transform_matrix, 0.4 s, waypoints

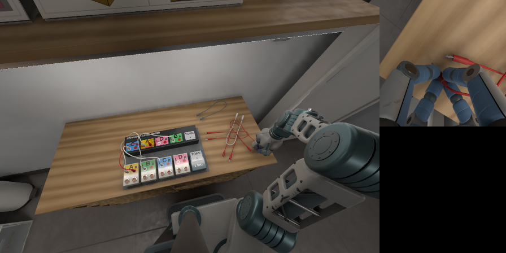R 377 394 35, 0 0 -100, 9 100 0, 14, tips 0 -19 159, 12 0 159, 0 15 158, -12 0 158. Base. Head 78 60. Camera -46 228 696, 10 49 -87, 98 -21 0
matrix: -0.996 0.088 0.000 0.377 0.088 0.996 0.000 0.394 0.000 0.000 -1.000 0.035; gripper: 0.014; thumb: 0.000 -0.019 0.159; index: 0.012 0.000 0.159; middle: 0.000 0.015 0.158; ring: -0.012 0.000 0.158
base: 0.000 0.000 0.000
head: 1.363 1.048

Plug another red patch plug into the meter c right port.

matrix: -0.996 0.087 0.000 0.377 0.087 0.996 0.002 0.395 0.000 0.002 -1.000 0.035; gripper: 0.000; thumb: 0.000 -0.009 0.156; index: 0.000 0.000 0.151; middle: 0.000 0.005 0.154; ring: 0.000 0.000 0.151
